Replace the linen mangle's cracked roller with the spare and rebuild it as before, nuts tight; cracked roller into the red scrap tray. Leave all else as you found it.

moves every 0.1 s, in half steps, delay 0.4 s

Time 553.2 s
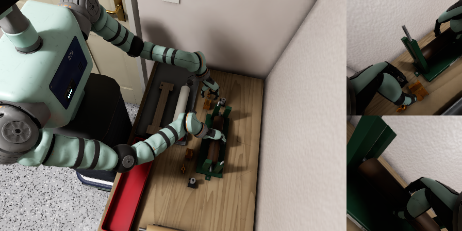C564 R550741339523597495595476479036t512515604i516563605m503564605e461683302 L546736391495598479403500525028t512489604i512433605m505464562e458701435

R497434500
R496420498
R497414497
R497416500
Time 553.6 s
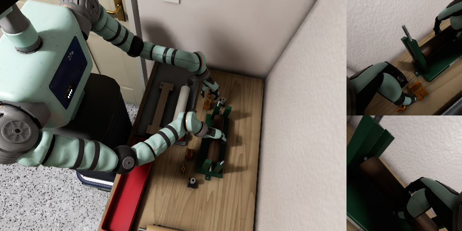C564 R550738340523597495595476479036t513514604i516563605m503564605e461682301 L546736391495598479403500525028t512489604i512433605m505464562e458701435

R496414498e513482488
R490412496e512484483
R466428485500500503500e496502476
R441448470501502504500e477524464
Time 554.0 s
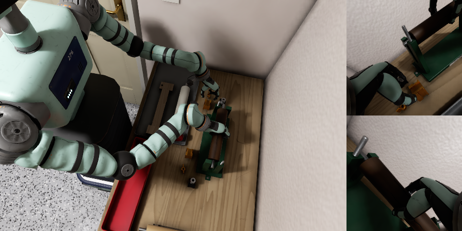C564 R550719340523597495595476478036t513514604i516563605m503563605e462681295 L546736391495598479403500525028t512489604i512433605m505464562e458701435

R419472458501502504500t502541483e459540456
R405492452501502507500e443548455
R401506451501502507500e435548457
R402518452500502508500e430546459
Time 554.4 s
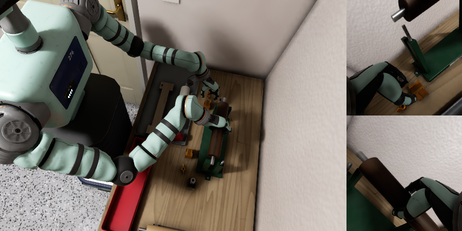C564 R544705336522597495595478478036t513514604i516563605m503563605e461682289 L546736391495598479403500525028t512489604i512433605m505464562e458701435

R402524452501502510500e426544460
R404526454501502510500e422538461
R405530455501502510500e419530461
R405532455501502510500e416524458
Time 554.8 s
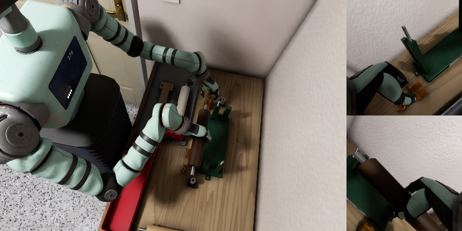C564 R522706326517598496596482477036t511514604i516563605m503564605e447693279 L546736391495598479403500525028t512489604i512433605m505464562e458701435

R404534454501502510500e413516455 L497496500
R405536455501502510500e411506452
R408538455503502509500e408496450
R408540455503504509500e407486448
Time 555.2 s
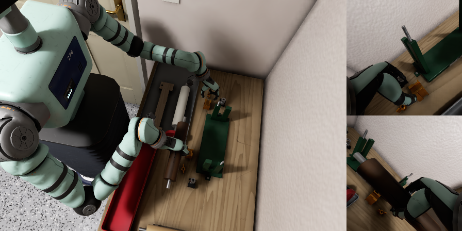C564 R504712317512599497596488476036t511514604i516563605m503564605e433698272 L546736391495598479403500525028t512489604i512433605m505464562e458701435

R406542457501502510500
R411542458503502509500
R419540461501502507500
R430538467
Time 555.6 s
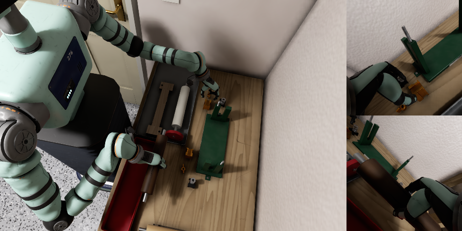C564 R484721306506600499597494475036t511514604i516563605m503564605e413700261 L546736391495598479403500525028t512489604i512433605m505464562e459701435

R457532480500500503500e462472475
R480526494e489488488
R493512498
R499500501
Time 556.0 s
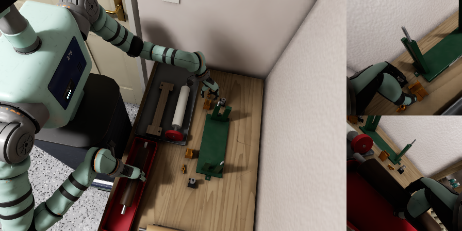C564 R463732296501600500596499473036t511515604i516563605m503564605e389690248 L546736391495598479403500525028t512489604i512433605m505464562e459700435

R499494501
Rt506540483m500484494
hold
hold
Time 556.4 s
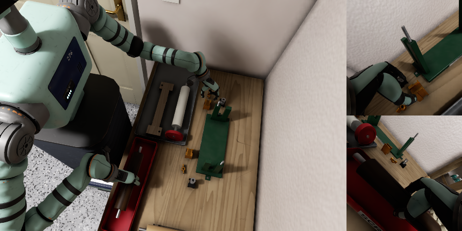C564 R461736295500600500596500473036t511515604i516563605m503564605e387689246 L546736391495598479403500525028t512489604i512433605m505464562e459701435

R500496503
R501498504
hold
hold
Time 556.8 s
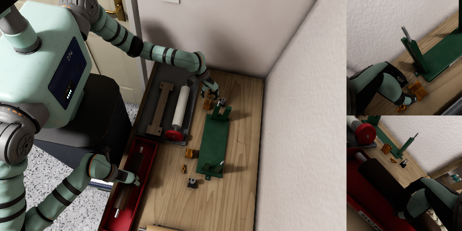C564 R461736295500600500596500473036t512514604i515563605m502563605e387689246 L546736391495598479403500525028t512489604i512433605m505464562e459701435

hold
R500508506500498500500
R501524510500496500500t503541483m501485495
R500534508
R498538504
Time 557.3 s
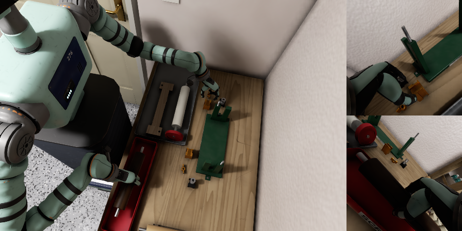C564 R461736296500600500596500473036t512514604i515563605m502563605e387689247 L546736391495598479403500525028t512489604i512433605m505464562e459701435

R499530501
R499518501
R499512501
R499508501
